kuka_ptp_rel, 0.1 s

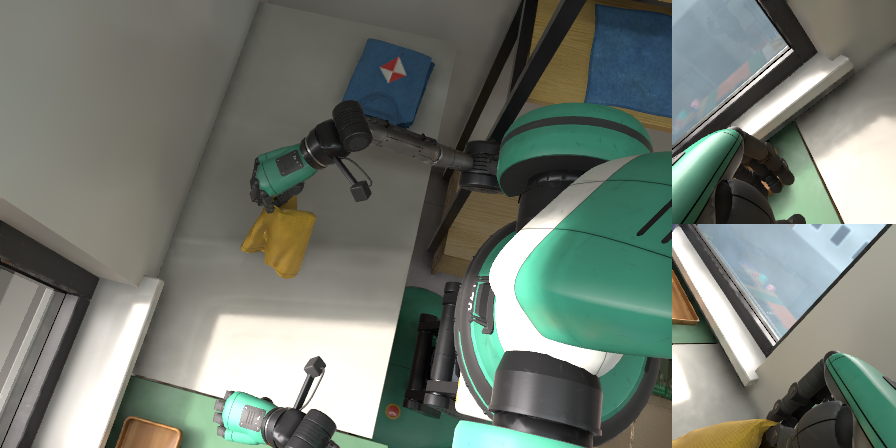R joints 7 18 -5 129 38 -78 -12, 445 -125 282, 25 17 -95, 77 56 30, 0, tips 15 36 125, 21 50 125, 4 49 127, -12 47 122, -27 49 109. L joints -12 29 -9 130 9 -69 26, 405 215 161, 13 0 -99, -99 1 -13, 28, tips 15 -25 124, 21 -68 126, 4 -68 125, -12 -69 122, -27 -70 110. Torso joints 447. Base. Camera 247 195 1199, 8 -32 -94, -97 -24 0

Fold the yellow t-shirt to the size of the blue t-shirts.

R: PTP_REL {A1 -0.45, A2 -0.49, A3 0.41, A4 0.65, A5 -2.93, A6 -0.06, A7 2.37}
L: GRIP(27.9)
